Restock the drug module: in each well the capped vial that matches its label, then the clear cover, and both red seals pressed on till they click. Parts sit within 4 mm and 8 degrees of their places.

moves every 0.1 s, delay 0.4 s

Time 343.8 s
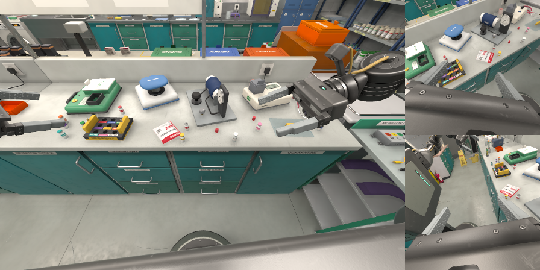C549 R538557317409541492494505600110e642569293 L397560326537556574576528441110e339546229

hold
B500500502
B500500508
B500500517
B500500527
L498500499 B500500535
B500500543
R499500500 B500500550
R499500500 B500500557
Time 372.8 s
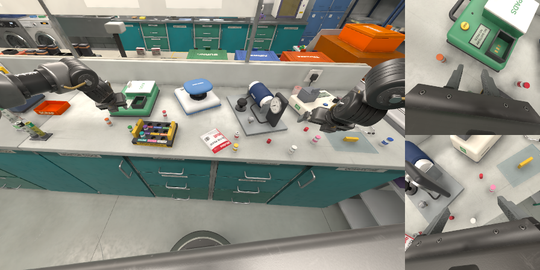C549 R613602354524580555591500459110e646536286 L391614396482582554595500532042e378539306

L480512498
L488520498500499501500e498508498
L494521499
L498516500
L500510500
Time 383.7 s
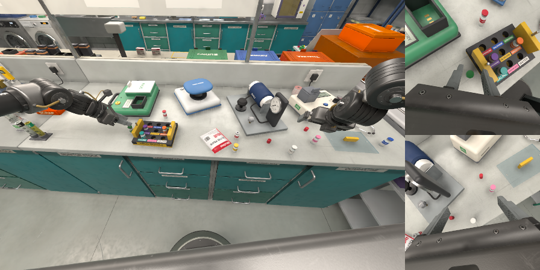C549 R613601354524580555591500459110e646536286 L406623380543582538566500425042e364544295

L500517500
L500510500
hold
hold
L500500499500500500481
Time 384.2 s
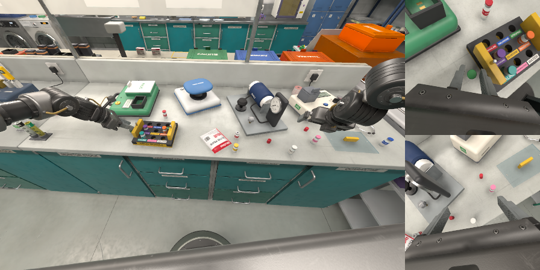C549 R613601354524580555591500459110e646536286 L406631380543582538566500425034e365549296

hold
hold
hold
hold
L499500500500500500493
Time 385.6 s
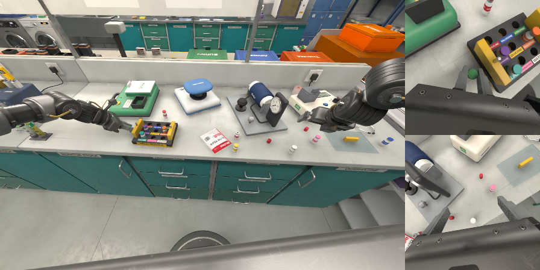C549 R613601354524580555591500459110e646536286 L406634381543582538566500425021e365551296

L502447502
L503452503500499500500
L507467508499498500500
L511482513500496500500
L522494520500492500500
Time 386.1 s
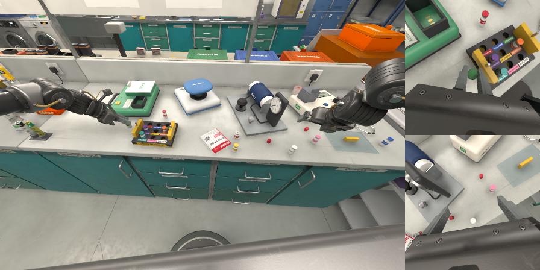C549 R613601354524580555591500459110e646536286 L406620381543582538566500425021e364544295

L534499523500488500500
L548499521500485500500
L554500515500483501500
L558499507500483501500
L558499501501483500500e530495521
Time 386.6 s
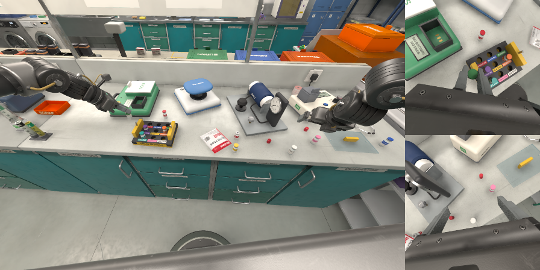C549 R613601354524580555591500459110e646536286 L410609385541582540570500428021e367536297

L555499497501485500500
L549500495501487500500
L537504495500490500500
L525510495500493500500
L514519497
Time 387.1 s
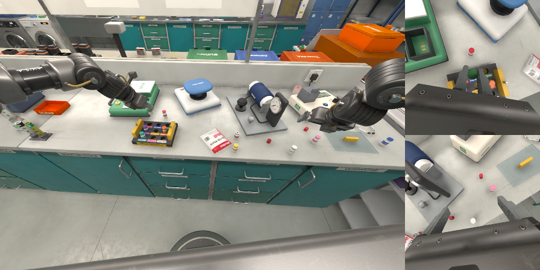C549 R613602354524580555591500459110e646536286 L434609391529582549586500449021e380536307

L507527498500498499500
L503531499
L501530499
L500524500
L500516500
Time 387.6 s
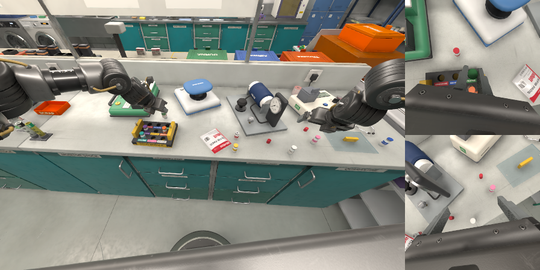C549 R613602354524580555591500459110e646536286 L451614389521582553593501463021e391537314

L500509500
L500505499
hold
hold
hold
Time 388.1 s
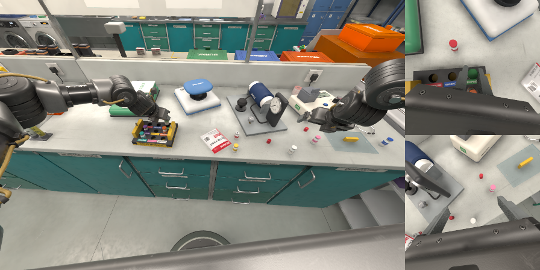C549 R613602354524580555591500459110e646536286 L452625389521582554593500463021e392546315

L500500500
L500502500
L500504500
L500506500
L499507500
L499507500
L500507500
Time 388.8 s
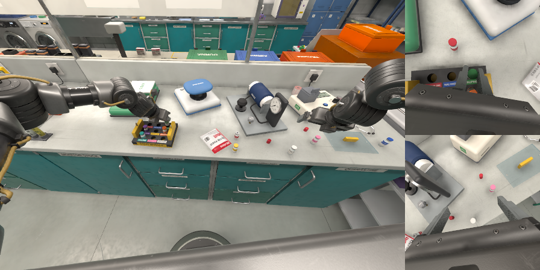C549 R613602354524580555591500459110e646536286 L452626389521582554593500463021e392547315

L500506500
L500506500
L500506500
L500506500
L500507499500500501510
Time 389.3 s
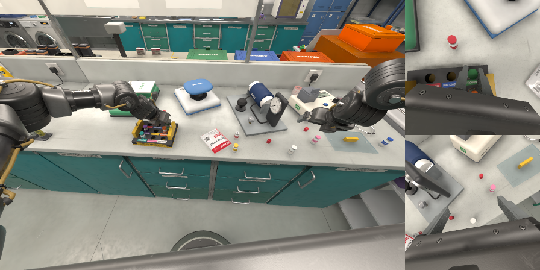C549 R613602354524580555591500459110e646536286 L452630389521582554593500463021e392549316

L500505499500500501505
hold
L500500500
hold
hold
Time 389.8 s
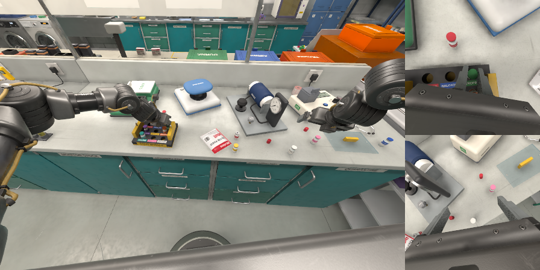C549 R613602354524580555591500459110e646536286 L452633389521582554593500463023e393551316

L500490500
L500479501e499482498
L498464504500498499500
L496457509500496500516
L493461521500491500500
L489473533500487500500
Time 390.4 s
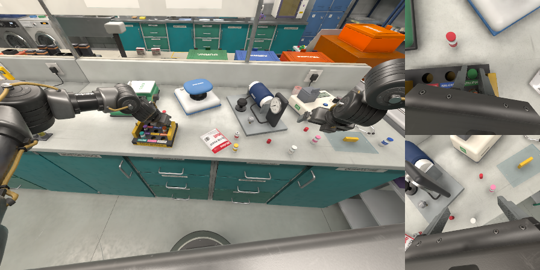C549 R613602354524580555591500459110e646536286 L452632389521582554593501463026e393551316

L486489541499484500500
L484501544500483500500
L487512537500485500500
L490518527500489500500
L494519515500493500500
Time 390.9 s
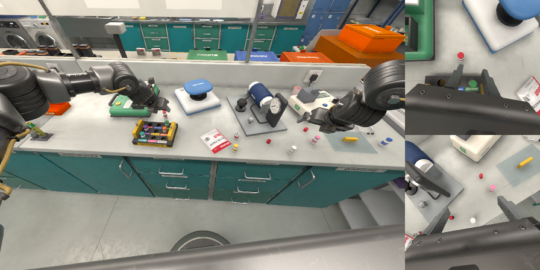C549 R613602355524580555591500459110e646537287 L449616398514582556597500475042e396541317

L497516507
L498511502
L499506501
L500503500
hold
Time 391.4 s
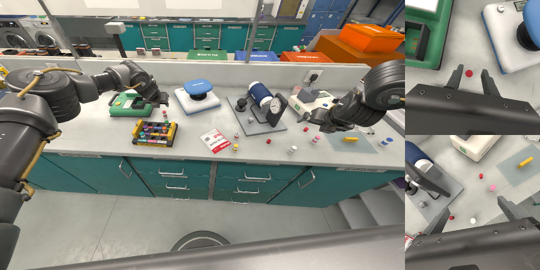C549 R613602354524580555591500459110e646537286 L444622412504582557600499494042e409546322

hold
hold
hold
L499507499500500500492
L499515499
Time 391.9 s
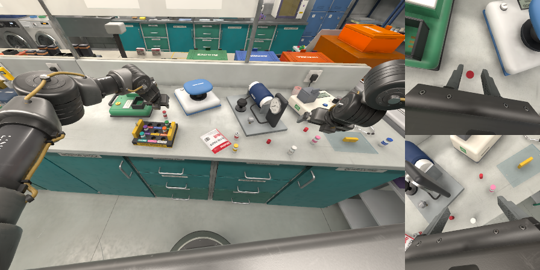C549 R613602354524580555591500459110e646537286 L444624412504582557600500494042e410549322

L499522499
L500522500
R500500500 L499520500
L499517500
hold
L500504500
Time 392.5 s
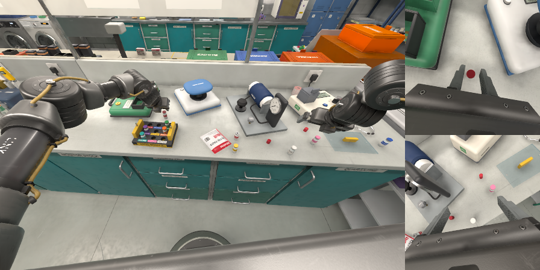C549 R613602354524580555591500459110e646537286 L444630412504582557600500494034e411552322

hold
L500500500500500500481
hold
hold
hold
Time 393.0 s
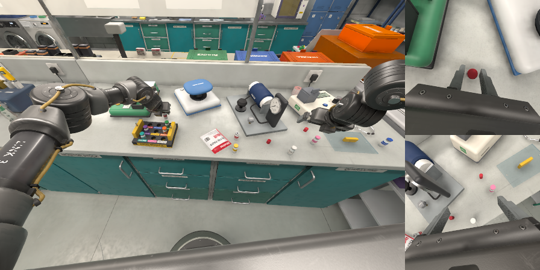C549 R613602354524580555591500459110e646537286 L443635412504582557600500494034e411556322

hold
L500500499500500500493
L500500499500500500504
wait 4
L500491500
L500479500
L499462499501499500500
L497453496
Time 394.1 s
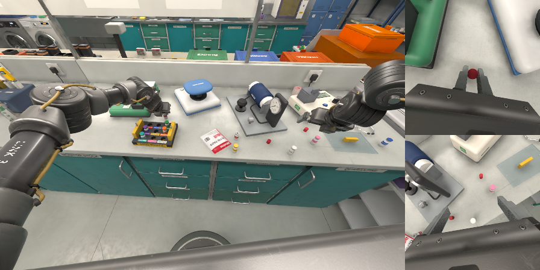C549 R613602354524580555591500459110e646537286 L443635412504582557600500494021e411556322

L491449490500496500500e486464495
L484454482499493500500e481463491
L475466471499489500500e473470488
L468480464499486500500
L466497463500485500500
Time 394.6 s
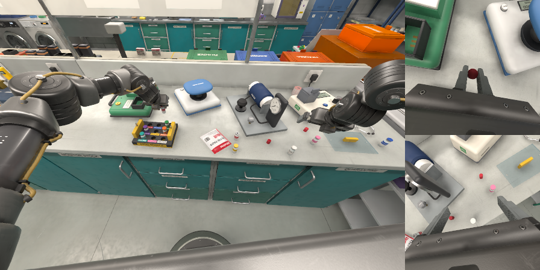C549 R613602354524580555591500459110e646537286 L443621411503582558600500495021e409549322

L471510468500487500500
L479521476499491501500
L487527485499494501500
L494529493
L497530496
